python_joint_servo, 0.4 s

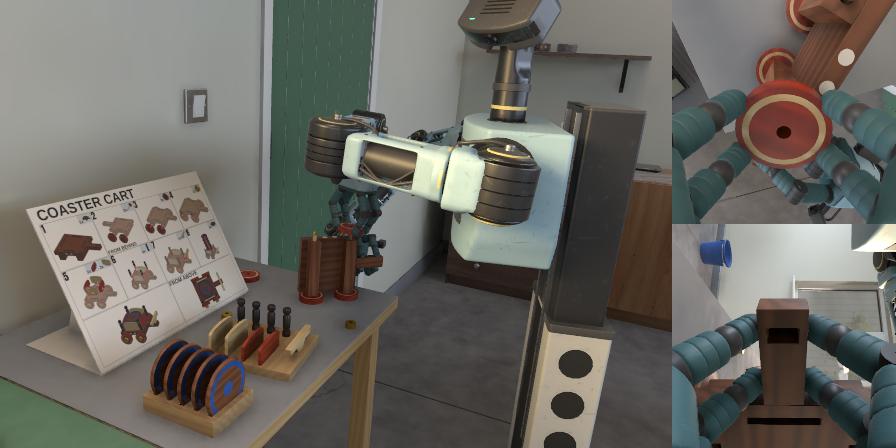R joints 71 60 -120 84 -7 89 42, 306 -192 76, -47 88 -1, -2 0 100, 19, tips 19 -18 130, 19 17 130, -19 17 130, -19 -18 130. L joints 95 -11 -89 86 -90 93 65, 343 -143 174, 9 4 -100, 85 -53 5, 40, tips 19 28 130, 19 -29 131, -19 -28 131, -19 28 131. Torso joints 679. Base. Camera 157 1051 533, 17 -94 -28, -98 -20 5
right.servo_j([1.240, 1.049, -2.092, 1.463, -0.117, 1.546, 0.735])
right.gripper.move(0.019)
right.move_thumb(0.019, -0.018, 0.130)
right.move_index(0.019, 0.017, 0.130)
right.move_middle(-0.019, 0.017, 0.130)
right.move_ring(-0.019, -0.018, 0.130)
left.servo_j([1.662, -0.197, -1.559, 1.501, -1.565, 1.622, 1.141])
left.gripper.move(0.040)
left.move_thumb(0.019, 0.028, 0.130)
left.move_index(0.019, -0.029, 0.131)
left.move_middle(-0.019, -0.028, 0.131)
left.move_ring(-0.019, 0.028, 0.131)
torso.move(0.679)
base.move(0.000, 0.000, 0.000)

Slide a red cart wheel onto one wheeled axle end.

right.servo_j([1.240, 1.049, -2.092, 1.463, -0.118, 1.545, 0.732])
right.gripper.move(0.004)
right.move_thumb(0.019, 0.007, 0.118)
right.move_index(0.018, -0.021, 0.104)
right.move_middle(-0.020, -0.021, 0.105)
right.move_ring(-0.020, 0.020, 0.105)
left.servo_j([1.651, -0.199, -1.573, 1.501, -1.574, 1.610, 1.142])
left.gripper.move(0.025)
left.move_thumb(0.018, 0.020, 0.129)
left.move_index(0.020, -0.014, 0.127)
left.move_middle(-0.018, -0.012, 0.127)
left.move_ring(-0.018, 0.012, 0.127)
